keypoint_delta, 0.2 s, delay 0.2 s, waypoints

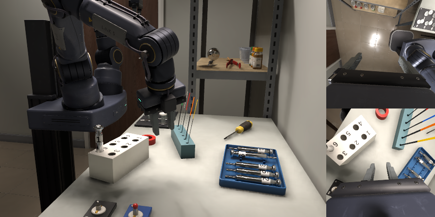R 2 225 682, 5 93 37, 88 -22 42, 33. L -150 -95 1664, 0 100 0, -13 0 -99, 110. Base. Camera 362, 0 25 97, 100 0 0

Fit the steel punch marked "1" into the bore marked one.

R411500450493479549503486523 L500500500500500500500500500 B500500500
